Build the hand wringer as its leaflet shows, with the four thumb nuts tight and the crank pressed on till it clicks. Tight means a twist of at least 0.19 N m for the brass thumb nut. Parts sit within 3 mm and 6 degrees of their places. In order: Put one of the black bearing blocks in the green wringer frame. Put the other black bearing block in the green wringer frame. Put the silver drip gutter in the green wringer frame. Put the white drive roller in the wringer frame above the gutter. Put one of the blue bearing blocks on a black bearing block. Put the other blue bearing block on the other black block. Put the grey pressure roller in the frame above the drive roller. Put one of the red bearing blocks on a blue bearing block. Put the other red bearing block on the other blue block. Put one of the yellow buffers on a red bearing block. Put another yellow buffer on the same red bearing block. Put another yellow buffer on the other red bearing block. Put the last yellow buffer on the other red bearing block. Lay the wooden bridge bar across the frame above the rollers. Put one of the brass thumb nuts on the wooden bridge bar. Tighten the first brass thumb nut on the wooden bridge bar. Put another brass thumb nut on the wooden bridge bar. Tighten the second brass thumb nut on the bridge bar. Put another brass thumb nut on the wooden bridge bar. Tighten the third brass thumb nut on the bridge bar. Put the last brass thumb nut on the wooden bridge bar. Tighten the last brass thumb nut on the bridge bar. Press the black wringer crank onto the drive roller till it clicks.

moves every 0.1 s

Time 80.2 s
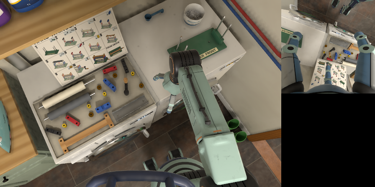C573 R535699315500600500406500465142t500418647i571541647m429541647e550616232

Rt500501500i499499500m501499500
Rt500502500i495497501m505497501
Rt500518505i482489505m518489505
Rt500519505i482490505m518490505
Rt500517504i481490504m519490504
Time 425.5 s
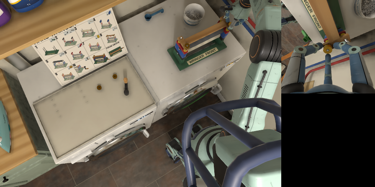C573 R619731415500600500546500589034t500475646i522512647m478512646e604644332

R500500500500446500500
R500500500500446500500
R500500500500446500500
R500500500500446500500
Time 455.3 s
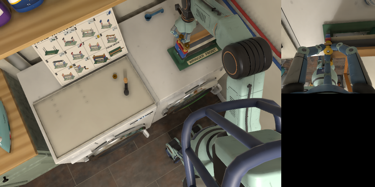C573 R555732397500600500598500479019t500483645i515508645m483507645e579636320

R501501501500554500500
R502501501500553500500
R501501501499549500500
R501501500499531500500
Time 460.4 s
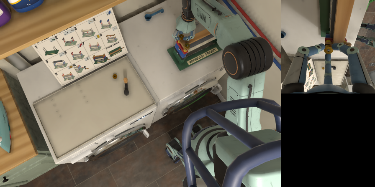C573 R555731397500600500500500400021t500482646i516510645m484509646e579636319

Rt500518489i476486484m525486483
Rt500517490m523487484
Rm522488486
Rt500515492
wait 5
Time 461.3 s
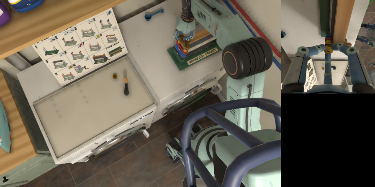C573 R555731397500600500500500400018t500483645i516509645m485508644e579636319

R501500500500504500500
R501500500500523500500
R500500500500543500500m523490486
R500500500499552500500
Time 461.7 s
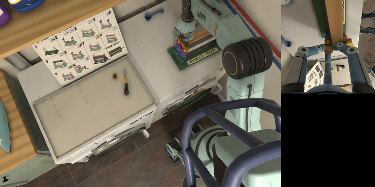C573 R555731397500600500467500405018t500483645i516509645m485508644e579636319

R500500500499553500500
R500500500500555500500
R500500499500554500500
R500500499500554500500
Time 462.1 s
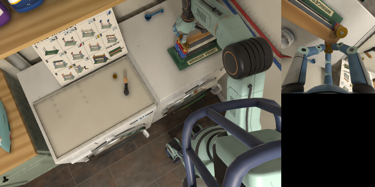C573 R555731397500600500409500459018t500483645i516509645m486508644e579636319

R500500500499554500500
R499500500499554500500
R499500500500554500500
R499500500500554500500i476489485m521490487
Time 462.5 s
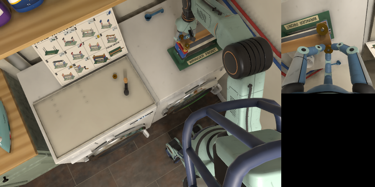C573 R555732397500600500404500528018t500483645i516508645m486508644e579636319

R499500500500554500500
R499500500500554500500
R499500500500554500500
R499500501500554500500
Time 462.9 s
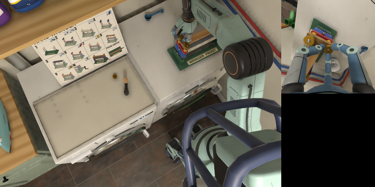C573 R555732396500600500464500593018t500483645i516509645m486508644e579636319

R499500501500554500500
R499500501500554500500
R499500501500554500500
R499500501500555500500
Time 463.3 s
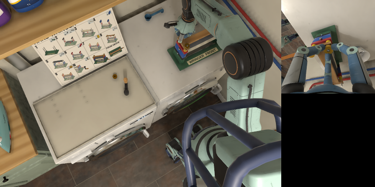C573 R555732396500600500543500590018t500483645i516509644m486508644e579636319

R499500502500554500500
R499500502500554500500
R500499502500554500500
R500499502500554500500
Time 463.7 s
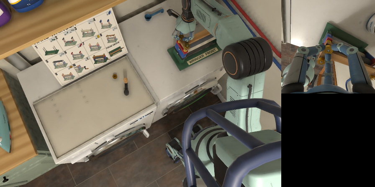C573 R555732396500600499595500531018t500483645i515509644m485508645e579636320

R500500502500554500500
R500500501500554500500
R500499501500555499500m523491486
R501499501500554499500
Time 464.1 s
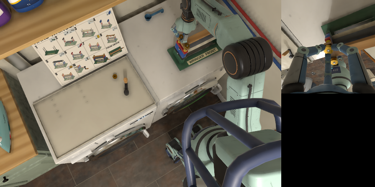C573 R555732396500600499588500452018t500483645i515509644m485508645e579636320

R501500501500550500500
R501499501500531500500
R501499501500512500500
hold
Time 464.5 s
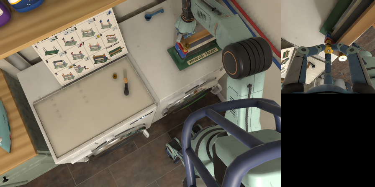C573 R555732397500600499555500417018t500483645i515509644m485508645e579636320

hold
Rt500512494i482491489m518493490
Rt500504498i493497497m506497497
Rt500499500i501500500m499500500
Rt500497500i503501500m498501500
Rt500497500i503501500m498501500
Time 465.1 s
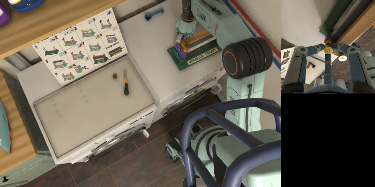C573 R555731397499600500555500416023t500481645i517510645m483509645e579636320

hold
Ri500501500
hold
R500499500500496500500
R500499500500477500500
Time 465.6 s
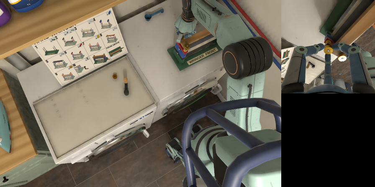C573 R555731397500600500557500418026t500479645i518511645m481510645e579636320

R500500500500457500500
R500500500501448500500
R500500500501446500500i500499500m501501499
R500500499500446500500
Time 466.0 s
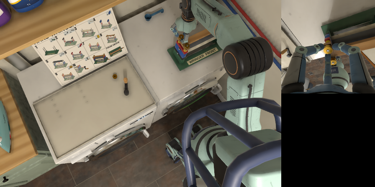C573 R555731397500600500594500466026t500479645i518511645m481510645e579636319

R500500500500447500500m501500500
R499500500500445501500
R500500500500446501500t500498501i501501501m498501501
R500500500500447500500i502501501
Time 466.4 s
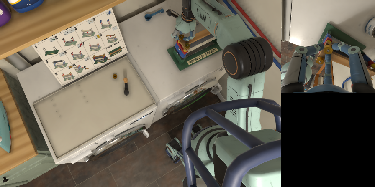C573 R555731397499600500584501554026t500479645i519511645m482510645e579636319

R500500500500447500500t500498501m498501501
R500500500500446500500t500498501i502501501m498501501
R500500500501447500500t500498501i502501501m498501501
R500500500501446500500
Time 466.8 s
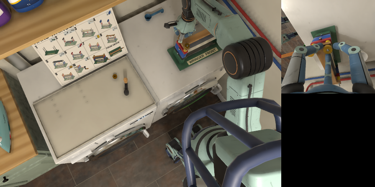C573 R555731397500600500519500598031t500476646i521512646m479512646e579636319

R500500500500446500500t500499500
R500500500500446500500t500499500m499501500
R500500500500446500500
R500500500500446500500
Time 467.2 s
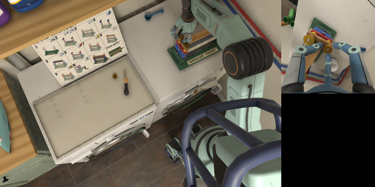C573 R555731397500600500451500587033t500475647i521512646m478512646e579636319

R500500500500445500500
R500500500500446500500
R500500500500446500500
R500500500500447500500
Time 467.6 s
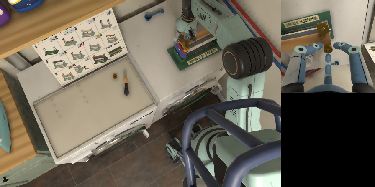C573 R555731397500600500403500524034t500475647i521512646m478513646e579636319

R500500500500445500500
R500500500501445500500
R500500500501446501500
R500500500500446500500
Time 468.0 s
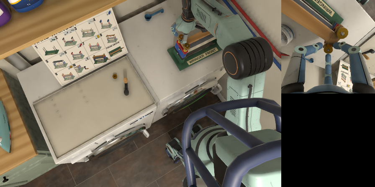C573 R555731397499600500423500437034t500475647i521512646m478513646e579636319

R500500500500446500500
R500500500500446500500
R500500500501451500500
R500500500501469500500
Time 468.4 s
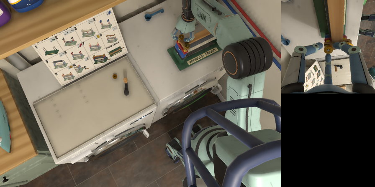C573 R555731397500600500490500400034t500475647i521512646m478513646e579636319

R500500500500489500500
hold
hold
Rt500506500i495497500m505497500
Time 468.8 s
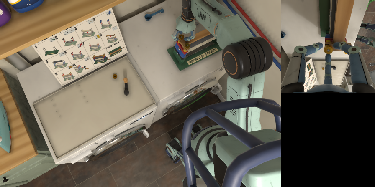C573 R555731397500600500500500400033t500475647i521512646m478513646e579636319

Rt500503499i498499499m502499499
Rt500509496i489494495m511494495
R500501500t500505500i496498500m504498500
Rt500502501i502502501m499501501
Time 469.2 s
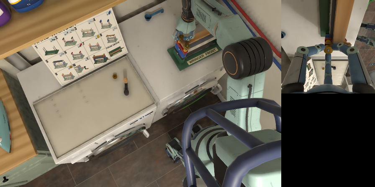C573 R555731397500600500500500400022t500482646i517510646m483510646e579636319

Rt500501500i496498499m503498499
Rt500509495i485491492m514491492
Rt500514491i479488487m521488487
Rt500510494i485491491m516491491
hold
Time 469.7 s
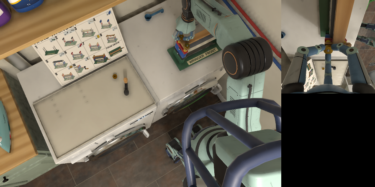C573 R555732397500600500500500400019t500483644i515509645m484509645e579636319

R500499501t500511495i485491491
Rm516491491
Rt500512494i483490490m517490490
Rt500514493i481489488m520488488
Rt500516492i479488487m522487486
hold
R500499501500503500500
R500499501500522500500
R500499501500543500500
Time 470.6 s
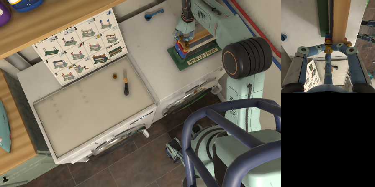C573 R555732397500600500486500401018t500483644i515509645m485509645e579636320

R500499500500552500500
R500499500500554500500
R500499500500555500500
R500499500500555500500
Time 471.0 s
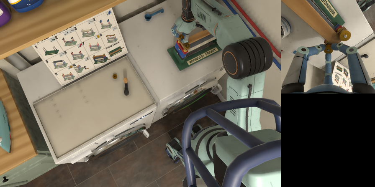C573 R555732397500600500419500441018t500483645i516509645m485509644e579636319

R500499500499554500500
R500499500499554500500
R500499500500554500500
R500499500500554500500
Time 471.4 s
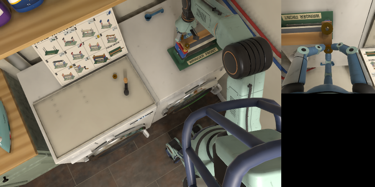C573 R555732397500600500402500519018t500483645i516508645m485509644e579636319

R500499500500553500500
R500499500499554500500
R499499500499554500500
R499499500500555500500
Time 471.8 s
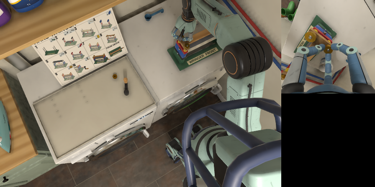C573 R555732397500600499437500578018t500483645i516508645m485509644e579636320

R499499500500554500500t500517490i478490487m520487486
R499499500500554500500
R499499501500554500500
R499499501500555500500
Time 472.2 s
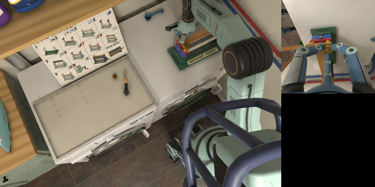C573 R555732397500600500524500597018t500483645i515509645m485508644e579636320

R499499501500554500500
R499499501500554500500
R499499501500554500500i481489488
R500499501500554500500
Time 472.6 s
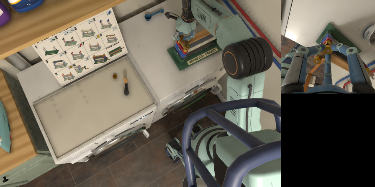C573 R555732397500600500587500550018t500483644i514509645m484508645e579636320

R500499501500554500500
R500498501500553500500
R500498501500555500500
R499499501500554500500
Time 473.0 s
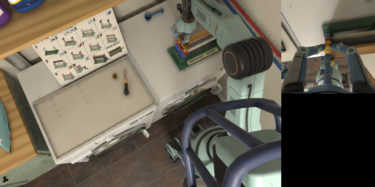C573 R555732397500600500595500470018t500483644i514509645m484508645e579636319

R500498501500554500500
R500498501500551500500
R500498501500532500500
hold
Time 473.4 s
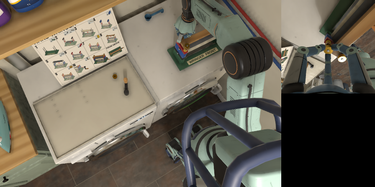C573 R555732397500600500556500417018t500483644i515509645m484509645e579636319

hold
R500498501500500500500t500516491i481488488m522487485
hold
Rt500512494i485491492m517490490
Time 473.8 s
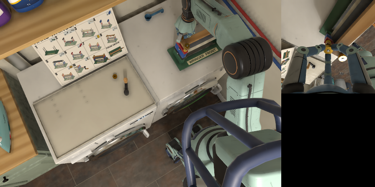C573 R555732397500600500555500416019t500483644i515509645m484509645e579636320

Rt500504498i495497498m506496497
Rt500499500i501501500m499500500
R500499501t500497500i502502500m497501500
hold
hold
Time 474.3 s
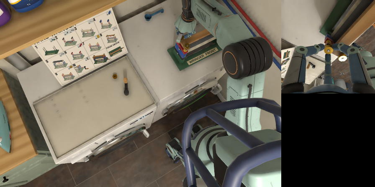C573 R555731397500600500555500416025t500480644i517511646m481510645e579636320

hold
hold
R500500500500496500500
R500500500500477500500
R500500500500456500500
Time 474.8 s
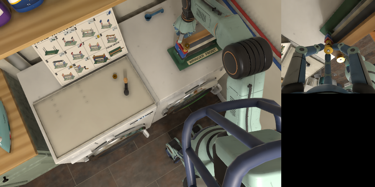C573 R555731397500600500573500432025t500480644i517511646m481510645e579636320

R500500500500447500500
R500500500500445500500t500499500i502500500m500501500
R500500500501445500500t500497501i503501500m498502501
R500500500501445501500
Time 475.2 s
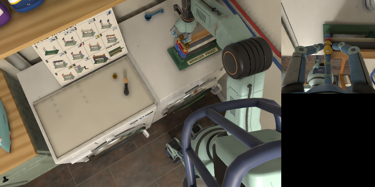C573 R555732397500600500600500508029t500478645i519512646m480511645e579636319

R500500500500445501500i502501501
R500500500500445500500t500498501i502501501m499501501
R500500500500444500500t500498501m499501501
R500500500500444500500t500498501
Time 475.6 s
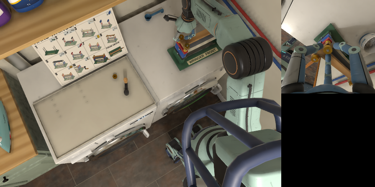C573 R555732397500600500561501579033t500476646i521513646m479512647e579636320

R500500500500445500500i501500500
R500500500500445500500
R500500500500444500500
R500500500501445500500
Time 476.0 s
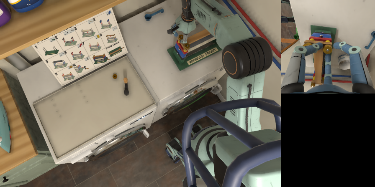C573 R555732397500600500492500600034t500475646i522513647m478513647e579636320

R500500500500445501500
R500500500500445500500
R500500500500445500500
R500500500500445500500
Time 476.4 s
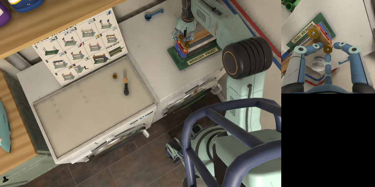C573 R555732397500600500415500553034t500475646i522513647m478513647e579636320

R500500500500445500500
R500500500501446500500
R500500500501445501500
R500500500500445500500
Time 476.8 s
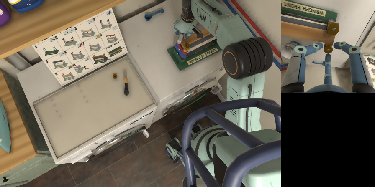C573 R555732397499600500404499473034t500475646i522513647m478513647e579636319

R500500500500444500500
R500500500500445500500
R500499500501445500500
R500500500501448500500
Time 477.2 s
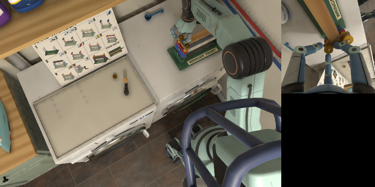C573 R555731397500600500454500411034t500475646i522513647m478513647e579636320

R500500500500467500500
hold
hold
hold
Rt500510500i491495500m509495500
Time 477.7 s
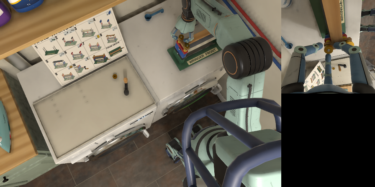C573 R555732397500600500472500404033t500475647i522513647m479513647e579636320

R500501500t500506498i492496497m508495497
Rt500503500i497498500m504498500
Rt500502500i498499499m503498499
Rt500512496i485491493m515491493
Rt500521489i474485483m526485482
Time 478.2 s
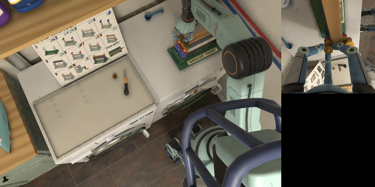C573 R555732397500600500472500404022t500482646i517510646m483509647e579636320

Rt500524485i469482477m531482476
Rt500523486i470483478m530484478
hold
R500499499500503500500i470482478m530485478
R500499499500520500500
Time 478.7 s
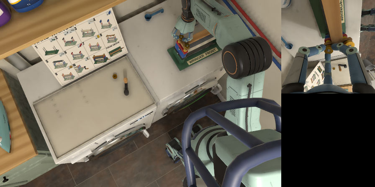C573 R555732397500600500471500404017t500484645i516509646m485507645e579636320

R500499500500540500500
R500499500500549500500
R500499499500550500500
R500499499500549500500
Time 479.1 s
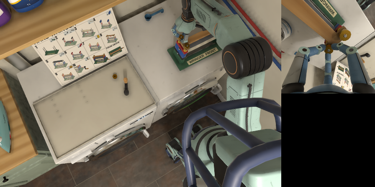C573 R555732397500600500418500443017t500484645i516509646m486508645e579636320

R500499499500550500500
R500499499500551500500
R499499499499550500500
R499499500499550500500
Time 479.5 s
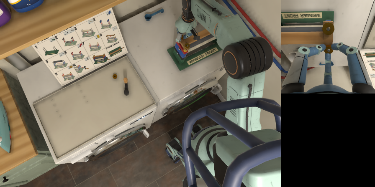C573 R555732397500600500400500505017t500484645i516509646m486508645e579636320

R499499500500550500500
R499499500500551500500
R499499500500550500500
R498499500500550500500
